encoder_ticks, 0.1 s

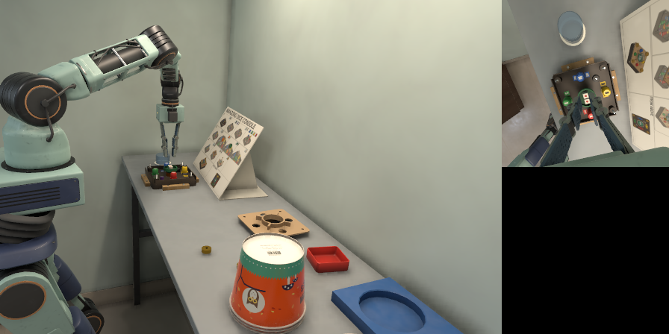R joints -12 67 51 67 -51 67 -15, 533 381 115, 0 0 -100, 98 -21 0, 19. Torso joints 417. Base. Camera -97 -957 543, 58 75 -31, 80 -59 7
1907,2815,2624,2806,1472,2813,1873,19,417,0,0,2048

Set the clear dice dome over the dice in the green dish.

1905,2816,2624,2803,1472,2814,1873,19,417,2,11,2048
